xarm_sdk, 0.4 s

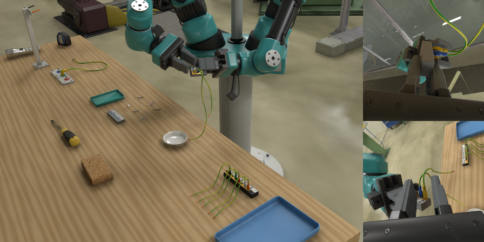R 775 -25 1066, 31 89 -34, 84 -42 -35, 26. L 728 1 1038, 52 -85 14, 58 46 67, 13. Camera 1874 280 1574, -81 -25 -53, -26 96 -6
right.set_servo_cartesian([774.5, -25.0, 1065.8, -134.1, -61.0, 21.4])
right.set_gripper_position(237)
left.set_servo_cartesian([728.0, 1.5, 1038.1, 78.3, 46.5, 22.8])
left.set_gripper_position(120)

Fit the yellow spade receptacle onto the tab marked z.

right.set_servo_cartesian([778.6, -22.5, 1062.2, -158.4, -55.6, 51.5])
right.set_gripper_position(252)
left.set_servo_cartesian([731.3, 9.7, 1031.4, 80.7, 37.6, 23.9])
left.set_gripper_position(4)
